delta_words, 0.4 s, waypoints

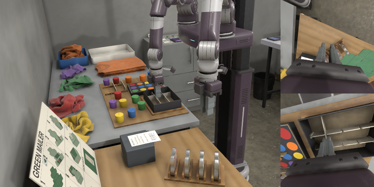R 45 594 1312, 0 100 0, 26 0 -97, 1. L 208 475 879, 1 100 -1, 45 -1 -89, 16. Base. Camera 634, -3 40 91, 100 8 0

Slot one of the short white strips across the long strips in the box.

R right 1 down 6 tipaway 0 close 1 L right 0 B500500500
